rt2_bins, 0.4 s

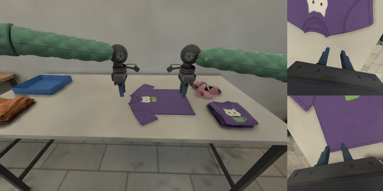R 688 -241 113, 0 0 -100, 100 -8 0, 36. L 714 89 113, 0 0 -100, -100 8 0, 36. Base. Camera 151 -7 442, 85 -3 -53, -4 -100 0

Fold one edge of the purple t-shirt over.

0 128 128 128 128 128 128 172 128 128 128 128 128 128 172 124 82 127
